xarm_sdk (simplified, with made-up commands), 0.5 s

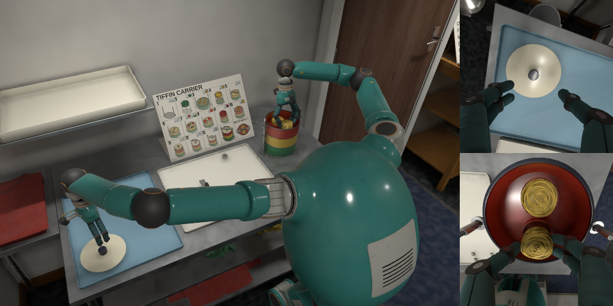R 492 -159 966, -18 1 -98, 1 -100 -1, 46, tips 0 -32 145, 12 31 146, -12 32 147. L 369 685 912, 0 -1 -100, 98 18 0, 70, tips 0 44 146, 12 -43 147, -12 -43 146. Base. Camera -462 655 1844, 66 -37 -65, -50 -87 -1
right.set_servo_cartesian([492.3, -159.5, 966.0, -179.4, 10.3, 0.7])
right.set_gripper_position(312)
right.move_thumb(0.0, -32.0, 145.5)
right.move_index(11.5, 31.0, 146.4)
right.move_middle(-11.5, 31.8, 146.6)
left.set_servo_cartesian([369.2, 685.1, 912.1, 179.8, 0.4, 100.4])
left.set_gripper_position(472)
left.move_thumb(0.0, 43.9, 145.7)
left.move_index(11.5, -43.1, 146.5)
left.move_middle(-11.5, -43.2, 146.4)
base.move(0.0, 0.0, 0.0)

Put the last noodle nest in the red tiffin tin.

right.set_servo_cartesian([492.7, -159.2, 941.3, -179.4, 10.4, 0.6])
right.set_gripper_position(212)
right.move_thumb(0.0, -27.6, 144.8)
right.move_index(11.5, 29.0, 146.4)
right.move_middle(-11.5, 28.0, 146.0)
left.set_servo_cartesian([369.3, 685.0, 912.0, 179.8, 0.4, 100.4])
left.set_gripper_position(476)
left.move_thumb(0.0, 44.2, 145.7)
left.move_index(11.5, -43.7, 146.5)
left.move_middle(-11.5, -43.8, 146.4)
